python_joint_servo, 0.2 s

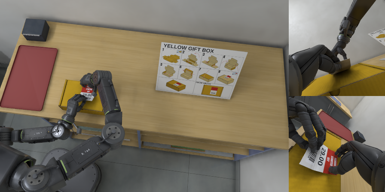R joints 72 34 -83 76 109 -61 -55, 545 -85 96, -6 2 -100, 3 100 2, 40, tips 12 13 104, 17 65 105, 4 66 105, -10 66 102, -23 68 92. L joints 10 -2 -62 94 -84 -62 101, 474 -105 115, 85 -20 -48, -52 -25 -82, 0, tips 12 -33 104, 17 -42 105, 3 -43 105, -11 -48 101, -23 -43 91. Torso joints 785. Base. Camera 199 -553 1303, 33 14 -93, 40 -91 0
right.servo_j([1.248, 0.590, -1.443, 1.327, 1.895, -1.065, -0.967])
right.gripper.move(0.040)
right.move_thumb(0.012, 0.013, 0.104)
right.move_index(0.017, 0.065, 0.105)
right.move_middle(0.004, 0.066, 0.105)
right.move_ring(-0.010, 0.066, 0.102)
right.move_little(-0.023, 0.068, 0.092)
left.servo_j([0.175, -0.028, -1.082, 1.640, -1.459, -1.087, 1.756])
left.gripper.move(0.000)
left.move_thumb(0.012, -0.033, 0.104)
left.move_index(0.017, -0.042, 0.105)
left.move_middle(0.003, -0.043, 0.105)
left.move_ring(-0.011, -0.048, 0.101)
left.move_little(-0.023, -0.043, 0.091)
torso.move(0.785)
base.move(0.000, 0.000, 0.000)

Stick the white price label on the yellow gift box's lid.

right.servo_j([1.223, 0.585, -1.443, 1.316, 1.887, -1.048, -0.985])
right.move_thumb(0.013, 0.013, 0.104)
right.move_index(0.017, 0.066, 0.105)
right.move_middle(0.003, 0.065, 0.105)
right.move_ring(-0.011, 0.066, 0.102)
left.move_thumb(0.013, -0.041, 0.101)
left.move_index(0.016, -0.035, 0.102)
left.move_middle(0.003, -0.040, 0.104)
left.move_ring(-0.011, -0.047, 0.101)
left.move_little(-0.023, -0.043, 0.092)
